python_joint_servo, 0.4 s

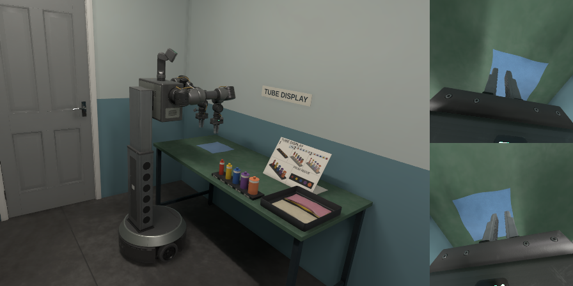R joints 96 12 -111 91 -71 5 79, 530 -104 981, 0 -1 -100, -100 0 0, 16. L joints 97 11 -113 92 -68 6 80, 529 105 982, 0 0 -100, 100 0 0, 16. Torso joints 832. Base. Camera -1065 -1945 1636, 62 72 -30, 77 -64 7
right.servo_j([1.667, 0.206, -1.934, 1.591, -1.231, 0.088, 1.382])
right.gripper.move(0.016)
left.servo_j([1.694, 0.200, -1.981, 1.602, -1.184, 0.113, 1.393])
left.gripper.move(0.016)
torso.move(0.832)
base.move(0.000, 0.000, 0.000)

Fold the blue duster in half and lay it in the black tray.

right.servo_j([1.612, 0.178, -1.973, 1.440, -1.191, 0.092, 1.279])
right.gripper.move(0.046)
left.servo_j([1.635, 0.149, -2.018, 1.432, -1.148, 0.126, 1.289])
left.gripper.move(0.046)
